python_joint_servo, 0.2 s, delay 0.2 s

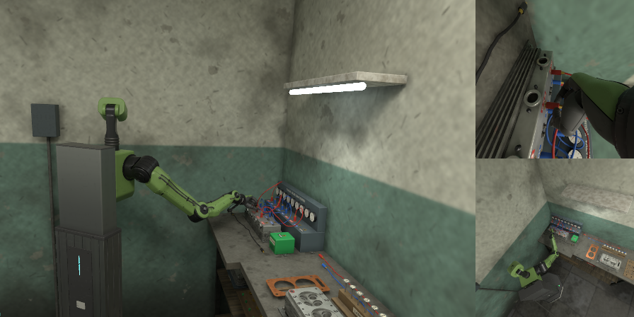R joints 29 36 66 -33 -29, 651 -574 900, 28 -80 -53, 96 24 14, 0, tips 14 37 105, 18 59 108, 7 45 64, -10 42 56. Torso joints 667. Base. Camera -1133 -1007 1513, 94 31 -16, 32 -95 5
arm.servo_j([0.502, 0.627, 1.144, -0.578, -0.511])
arm.gripper.move(0.000)
arm.move_thumb(0.014, 0.037, 0.105)
arm.move_index(0.018, 0.059, 0.108)
arm.move_middle(0.007, 0.045, 0.064)
arm.move_ring(-0.010, 0.042, 0.056)
torso.move(0.667)
base.move(0.000, 0.000, 0.000)

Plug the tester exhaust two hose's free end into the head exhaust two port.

arm.servo_j([0.463, 0.633, 1.110, -0.471, -0.437])
arm.move_thumb(0.022, 0.061, 0.087)
arm.move_index(0.025, 0.031, 0.087)
arm.move_ring(-0.010, 0.042, 0.057)
torso.move(0.666)
